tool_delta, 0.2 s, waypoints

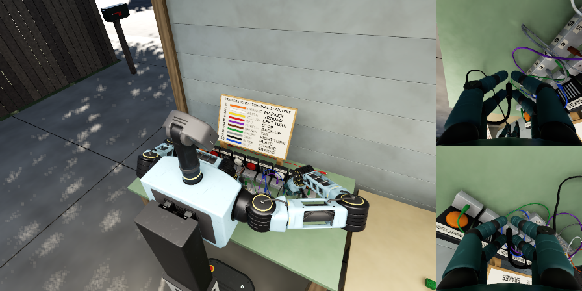R 298 998 738, -6 95 31, -97 2 -24, 4, tips 19 -10 131, 19 10 131, -19 11 131, -19 -11 131. L 37 1008 744, 32 95 1, 8 -3 100, 4, tips 19 10 131, 19 -10 131, -19 -11 131, -19 11 131. Base. Camera 1154, -6 66 75, 100 9 0

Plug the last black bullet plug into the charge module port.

R448449541512500534501t500499500i500501500m500470482r500528484 L500500500500501500501t500500500i500500500m500530482r500473484 B500500500
